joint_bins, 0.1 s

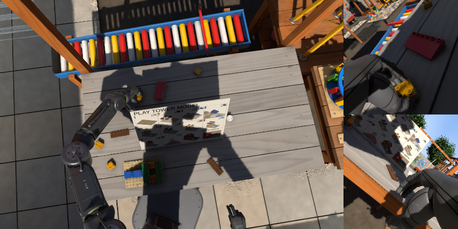R joints -66 64 -8 129 -100 -21 129, 223 -230 799, 37 22 -90, 78 46 43, 42, tips 13 12 105, 19 67 106, 5 67 105, -8 34 55, -18 33 50. L joints 55 55 -82 60 103 -26 -11, 585 397 781, -2 -20 -98, -100 8 0, 29, tips 13 -17 105, 20 -58 106, 5 -59 106, -8 -34 55, -18 -33 50. Torso joints 745. Base. Camera 370 140 1933, 17 5 -98, 37 -93 1

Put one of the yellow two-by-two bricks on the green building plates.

128 128 128 128 128 128 128 134 128 128 128 128 128 128 128 128 128 128 128 128 128 128 128 129 130 127 131 127 128 130 39 129 122 126 127 131 127 128 131 127 128 128 126 128 128 127 128 128 128 128
